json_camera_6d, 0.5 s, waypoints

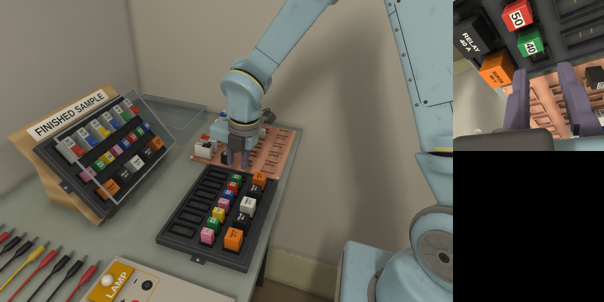R 37 28 696, -1 82 57, -86 -29 41, 26. Base. Camera 1351, 1 -82 -57
{"arm": {"position": [0.037, 0.028, 0.696], "rotation": [-0.504, 0.489, -0.712, -0.864, -0.292, 0.411], "gripper": 0.026}, "base": [0.000, 0.000, 0.000]}

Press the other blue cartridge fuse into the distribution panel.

{"arm": {"position": [0.036, -0.005, 0.742], "rotation": [-0.939, 0.186, -0.290, -0.344, -0.537, 0.770], "gripper": 0.026}, "base": [0.000, 0.000, 0.000]}
